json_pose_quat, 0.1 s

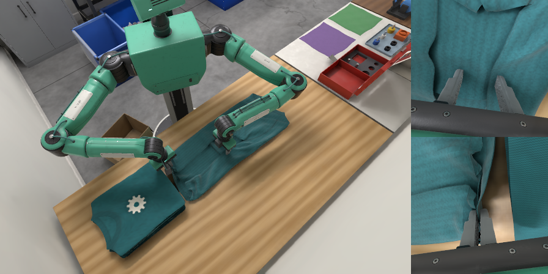R 483 -143 849, -5 13 -99, 38 -91 -14, 4. L 472 132 838, -4 -2 -100, 93 38 -5, 50. Base. Camera 1010 -50 1900, -51 9 -86, 29 95 -7
{"right": {"position": [0.483, -0.143, 0.849], "rotation": [0.069, -0.978, -0.197, 0.012], "gripper": 0.004}, "left": {"position": [0.472, 0.132, 0.838], "rotation": [0.013, -0.558, -0.829, 0.019], "gripper": 0.050}, "base": [0.000, 0.000, 0.000]}

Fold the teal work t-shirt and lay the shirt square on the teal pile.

{"right": {"rotation": [0.070, -0.978, -0.196, 0.012]}, "left": {"position": [0.472, 0.132, 0.840], "rotation": [0.015, -0.559, -0.829, 0.021]}}
